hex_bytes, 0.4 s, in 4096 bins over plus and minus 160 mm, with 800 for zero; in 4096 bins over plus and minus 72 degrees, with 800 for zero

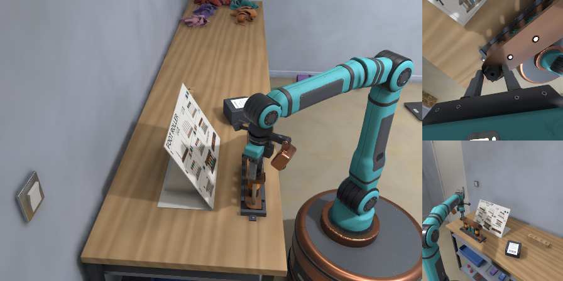R 145 805 958, 0 100 0, 50 0 86, 42. Base. Camera 1824, 0 58 81, 100 0 0

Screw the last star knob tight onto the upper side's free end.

7FD7F88038048017989D5800800800
